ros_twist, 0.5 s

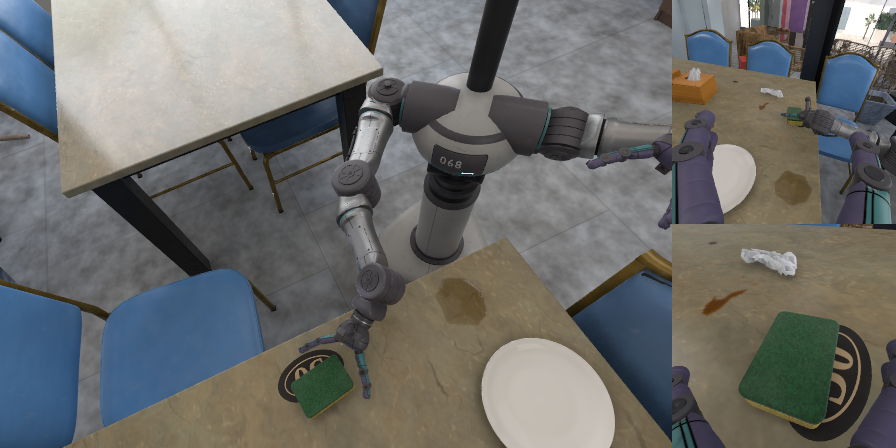R 601 -102 55, 87 -22 -44, -25 -97 0, 83, tips 0 -65 86, 8 64 87, -8 64 87. L 316 201 323, 79 -59 -19, -59 -80 3, 83, tips 0 50 96, 8 -49 97, -8 -49 97. Camera 669 4 719, -44 -26 -86, -36 93 -10

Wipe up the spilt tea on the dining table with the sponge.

right_twist: {linear: {x: 0.012, y: -0.003, z: -0.065}, angular: {x: 0.00, y: 0.00, z: 0.00}}
right_gripper: {position: 0.083}
right_thumb: {thumb_x: 0.000, thumb_y: 0.036, thumb_z: 0.018}
right_index: {index_x: 0.000, index_y: -0.035, index_z: 0.018}
right_middle: {middle_x: 0.000, middle_y: -0.035, middle_z: 0.018}
left_twist: {linear: {x: 0.000, y: 0.000, z: 0.000}, angular: {x: 0.00, y: 0.00, z: 0.00}}
left_gripper: {position: 0.083}
left_thumb: {thumb_x: 0.000, thumb_y: 0.000, thumb_z: 0.000}
left_index: {index_x: 0.000, index_y: 0.000, index_z: 0.000}
left_middle: {middle_x: 0.000, middle_y: 0.000, middle_z: 0.000}
